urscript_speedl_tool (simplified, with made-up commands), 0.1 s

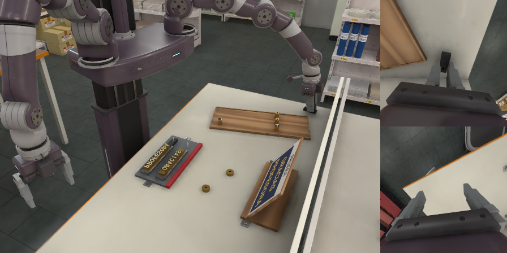R -360 577 568, 0 100 1, 69 -1 73, 94. L 515 720 1180, 16 98 -13, 63 0 78, 20. Base. Camera 751, -1 57 82, 100 2 0

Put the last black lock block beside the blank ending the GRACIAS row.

right: speedl(in_tool([0.000, 0.000, 0.000, 0.00, 0.00, 0.00]), a=5)
right: rq_move(0)
left: speedl(in_tool([0.168, -0.058, -0.027, 0.00, 0.00, 0.00]), a=5)
left: rq_move(255)
set_base([0.000, 0.000, 0.00])
